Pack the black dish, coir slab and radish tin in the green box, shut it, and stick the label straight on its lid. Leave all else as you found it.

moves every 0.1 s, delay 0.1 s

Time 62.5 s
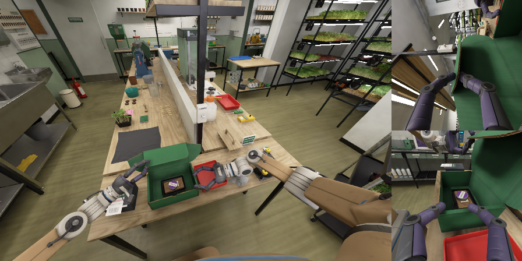C540 R500648331407534489488500599043t500469645i500530646e583594296 L447620335568484572507599515001t500509646i500492647e394598233

Rt500508499i500490498 L502486493481500495500t500516500i500479499e482490490
Rt500488505i500518507 L502487494482500495500i500480498e483489495
Rt500482506 L501487495482500494500t500505500i500487499
Rt500482505 L501489495485500495500i500499500
Rt500493501i500511502 Li500505501
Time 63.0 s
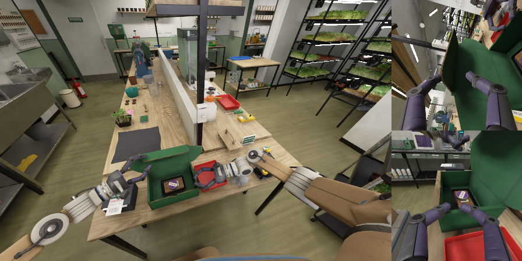C540 R500648331407534489488500599026t500476646i500518645e583594296 L448614332567503574519596478043t500527646i500468645e385593227

Rt500501499i500507501
Rt500504499i500506501 L500499499500500500500
Ri500505501
Rt500502500
L501497498497500499500i500502500
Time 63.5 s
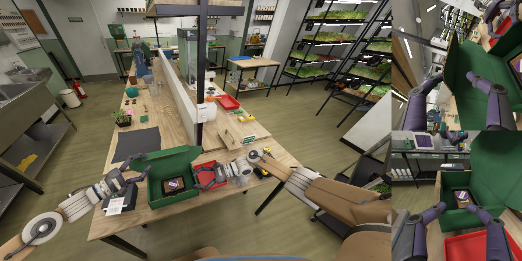C540 R500648331407534489488500599039t500471646i500527646e583594296 L448613332567507574521594472039t500528646i500472646e384592227

Ri500504501 L501494498493500498500
L500490497489500497500
R500498499 L500488497485500495500
R502494499i500503501 L497487494482501494500
R505489500 L492487490482501494500
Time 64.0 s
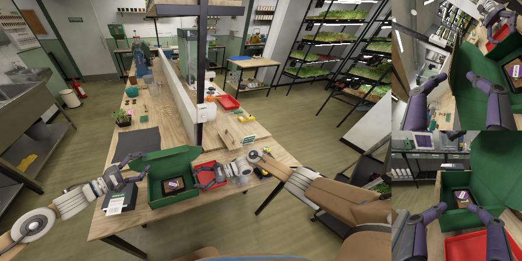C540 R500648332407534489488500599039t500472646i500528647e583594296 L448610331568515572526587458038t500528646i500473646e381589227

R509483503i500499500 L486486485482500494500i500499500
R513479507500501501500i500497499 L481487482482500494500
R518479511500503502500 L476493486483500492500
R522481516500504502500 L473500492484499489500
R524483520500504502500 L473507498485497488500
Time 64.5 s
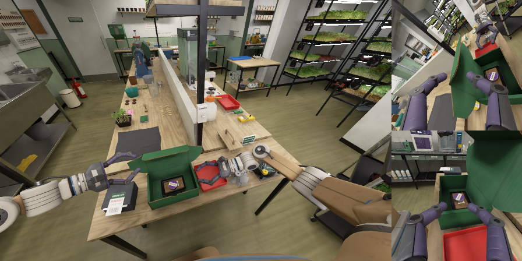C540 R506640335406533491490500600039t500472646i500528647e590593295 L439605324570529565535564432038t500528646i500473646e373580225

R524483521500504503500i500499500 L472510501486497488500
R522482521500505503500 L473512503487497487500
R519481523500505503500 L473513503487496486500
R512480525500505503500 L477516503486496487500
R505480527500505502500 L481519504486496487500
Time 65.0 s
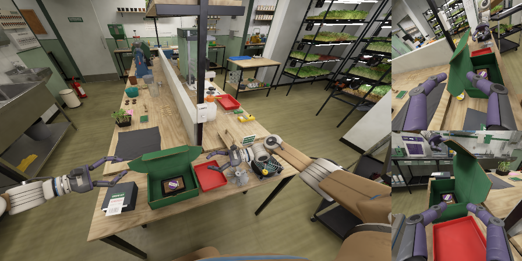C540 R518631347404529499499500600038t500472646i500527647e594586299 L424611325574528561552534422038t500528646i500473646e372579225

R496483524500504502500 L484523506486496487500
R490487520500503502500 L487524507487496488500
R487493512501502501500 L496519509491497491500
R487498504 L507513511495498495500
R491499499500501500500 L510507508
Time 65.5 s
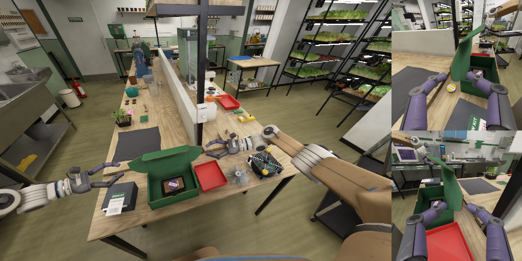C540 R516624360403526505505500600038t500472646i500527647e588580307 L417622328576525559561503421038t500528646i500473646e377581235

R497499497 L506502503
hold
hold
hold
hold
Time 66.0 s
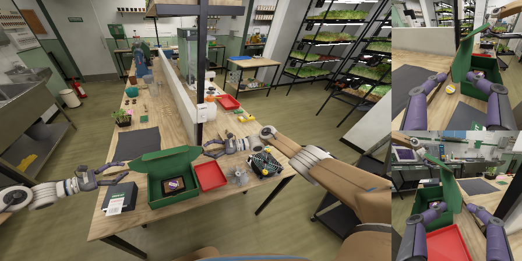C540 R513625360404526506506500600038t500472646i500527647e587581306 L419625331576525560562500421038t500528646i500473646e380581238

R493499500500499500500t500505500i500495500 L505500504499501500500t500496500i500505500
R487501502500498500500 L510501509499502500500
R484502502t500505500i500495500 L512502511t500496500
R484502501t500505500i500495500 L513503510t500496500i500505500
R485501499t500505500i500495500 L513502508500500501500t500496500i500504500
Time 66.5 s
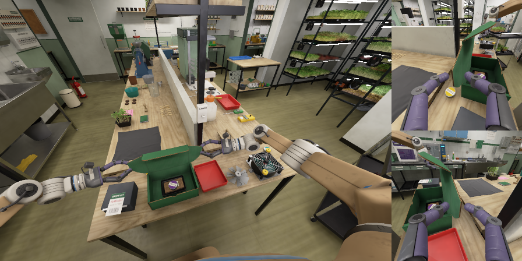C540 R508626361403526504504500600028t500478646i500522647e581578310 L423626335577526558560499420030t500523646i500477646e383581243

R487501497t500505500i500495500 L511501506t500496500i500504500
R492500497t500505500i500495500 L507500502t500496500i500505500
Rt500505500i500495500 L503499499500500500500t500496500
R500497497t500505500i500495500 Lt500496500i500504500
Rt500505500i500495500 Lt500496500i500505500
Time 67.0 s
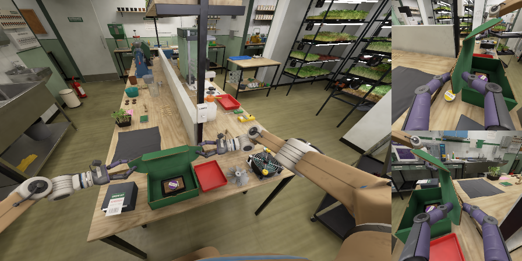C540 R503627362403526504504500600013t500486646i500515647e577578311 L426627338577526558560500420017t500517646i500484646e385581247

Rt500505500i500495500 Lt500496500
Rt500505500i500495500 Lt500496500i500505500
Rt500505500i500495500 Lt500496500i500505500
Rt500500499i500495500 Lt500496500i500505500
Rt500503498i500496498 L501498499t500496500i500505500
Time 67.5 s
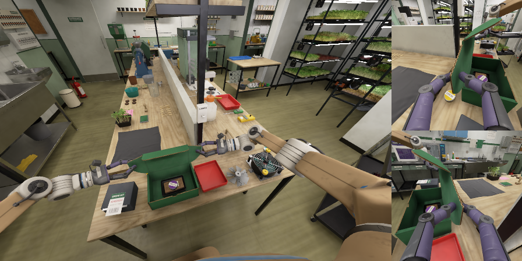C540 R503627362403526504504500600001t500492647i500510647e577579311 L426627338577526558560500420005t500511646i500490647e385581247

R499498496t500508496i500489494 L502498498t500496500i500505500
R499499493500504501500t500514494i500484491e512517486 L503499496500496500500t500498499i500504498
R499498491500508501500t500514494i500482491e523533470 L504499494500491500500t500494497i500511494
R502498489501513500500t500512495e524542455 L506499490501487499500t500490495i500518490
R502498488501518501500t500511495i500481491e518542448 L506498489501483499500t500490495i500519490
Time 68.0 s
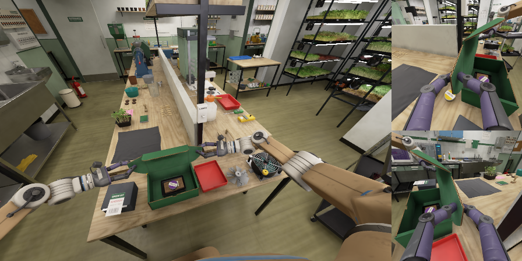C540 R503627360404525511512500599000t500494645i500508646e583586304 L427627337572526564567500425000t500508645i500492646e384585241

R501498488500520501500e510537446 L506498490501481499500t500490495i500519490e506522459
R499498488500520502500i500480490 L506498491501480499500
R498498489501520502500 L507498492502480499500
R498498488501520502500 L509498492502480499500t500491496
R497498488501520502500 L510498492502481499500
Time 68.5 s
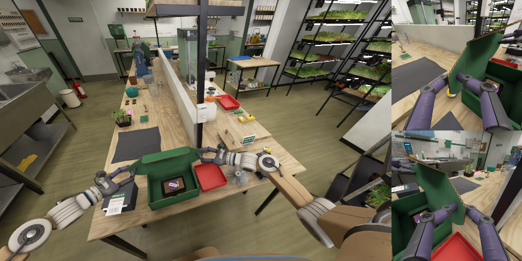C540 R504627356414524544545499589000t500494645i500509647e588605277 L429627333546524585588500452000t500506644i500491646e388597220

R495498488501520502500 L511499493501480499500
R493498488501520502500 L512499494501480500500
R493499488501520501500 L513499494502480500500
R492499489501520501500t500509496 L514499495502480500500
R490498488501519501500 L515499496502481500500
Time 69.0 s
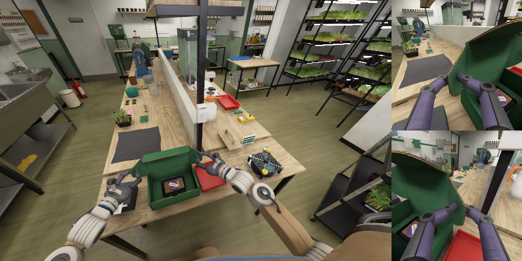C540 R502627351434522572574499567000t500495645i500510647e577612253 L433627330513522597599500486000t500506644i500491647e405608209

R483499485502516502500 L523499497502485500500t500492497i500521489
R477500481503512502500 L530500497503490500500
R478503479504507502500 L530504494504494500500
R484508478504502502500 L524508490505498501500e519501496
R493512478504500502500 L518513486505500501500t500490495i500518491e508500492
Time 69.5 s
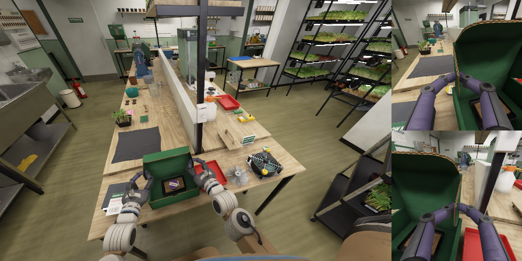C540 R495628343451517586587500550000t500493646i500508646e558611236 L444629328493518598600499507000t500508646i500493645e429613207

R499516480504500502500 L512516483504501501500
R501519482504499503500t500512493i500482491 L508519484504501500500
R501521483504499503500 L507521485504501500500
R501522486503499502500 L506523487504500500500
R501522489503499501500 L505522490504500501500
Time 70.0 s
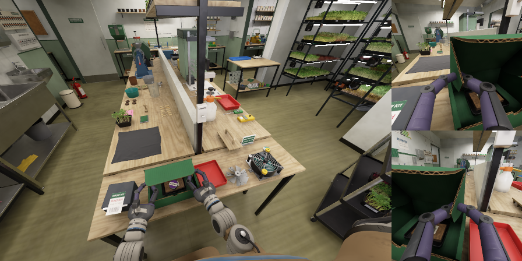C540 R495638335451508587587500549000t500492646i500507645e559610231 L448638320493509599600499507000t500508646i500494645e431613203

R504517493502499501500 L501517492t500488494i500517492
R506511497 L497511494501501500500
R504505499 L497505496
R501501499500499500500
hold
